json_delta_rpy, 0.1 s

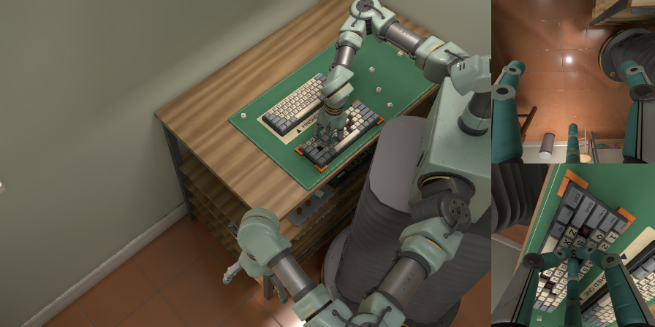R 364 -145 55, -1 0 -100, 87 -49 0, 9, tips 0 -12 147, 12 7 147, -11 6 147. L 403 434 245, 0 0 -100, 0 -100 0, 142, tips 0 82 147, 71 -41 147, -71 -41 147. Base. Camera 257 825 1386, 21 -50 -84, -94 -34 -4

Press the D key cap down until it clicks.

{"right": {"position": {"x": 0.0, "y": 0.1, "z": -1.0}, "grip": 0.00, "thumb": {"thumb_x": 0.0, "thumb_y": 1.7, "thumb_z": 0.0}, "index": {"index_x": -1.4, "index_y": -0.8, "index_z": 0.1}, "middle": {"middle_x": 1.5, "middle_y": -0.9, "middle_z": 0.1}}}
